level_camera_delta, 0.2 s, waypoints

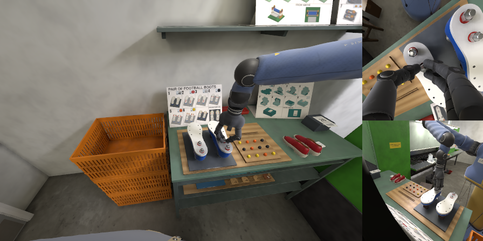R 234 490 437, 0 100 0, -87 0 49, 5, tips 0 -16 175, 15 10 176, -15 14 177. Base. Camera 638, 0 64 77, 100 0 0

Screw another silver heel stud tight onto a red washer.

R499499501500548500495t500509496i500495498m500495498 B500500500
